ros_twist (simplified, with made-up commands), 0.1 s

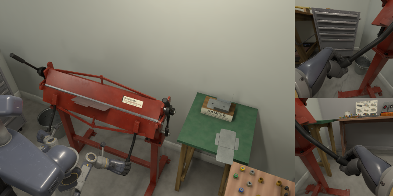R 436 -293 600, 64 -30 -70, -18 -95 24, 3, tips 14 34 124, 21 54 124, 4 49 125, -13 54 122, -28 64 109. L 440 294 599, 64 30 -71, 18 -95 -24, 2, tips 14 -34 124, 21 -54 127, 5 -47 124, -13 -52 121, -27 -64 109. Base. Camera -290 -723 1945, 66 28 -69, 39 -92 0

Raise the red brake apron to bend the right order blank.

right_twist: {linear: {x: -0.101, y: -0.010, z: 0.134}, angular: {x: -0.42, y: 0.30, z: -0.13}}
right_gripper: {position: 0.000}
right_thumb: {thumb_x: 0.000, thumb_y: 0.000, thumb_z: 0.000}
right_index: {index_x: 0.000, index_y: 0.000, index_z: 0.000}
right_middle: {middle_x: 0.000, middle_y: 0.000, middle_z: 0.000}
right_ring: {ring_x: 0.000, ring_y: 0.000, ring_z: 0.000}
right_little: {little_x: 0.000, little_y: 0.000, little_z: 0.000}
left_twist: {linear: {x: -0.107, y: 0.009, z: 0.132}, angular: {x: 0.38, y: 0.23, z: 0.08}}
left_gripper: {position: 0.000}
left_thumb: {thumb_x: 0.000, thumb_y: 0.000, thumb_z: 0.000}
left_index: {index_x: 0.000, index_y: 0.000, index_z: 0.000}
left_middle: {middle_x: 0.000, middle_y: 0.000, middle_z: 0.000}
left_ring: {ring_x: 0.000, ring_y: 0.000, ring_z: 0.000}
left_little: {little_x: 0.000, little_y: 0.000, little_z: 0.000}
cmd_vel: {linear: {x: 0.000, y: 0.000}, angular: {z: 0.00}}
